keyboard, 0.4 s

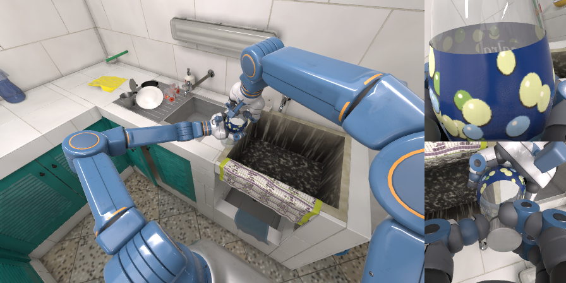R 101 341 458, -2 91 41, -74 -29 61, 12, tips 0 -16 106, 16 12 107, -22 26 110. L 106 446 516, 98 -3 18, 18 40 -90, 63, tips 0 44 116, 15 -42 117, -16 -42 117. Camera 1580, 0 73 68, 100 0 0

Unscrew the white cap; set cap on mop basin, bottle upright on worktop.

R> d8 r2 w3 i1 q40 l18 x12 L> x15
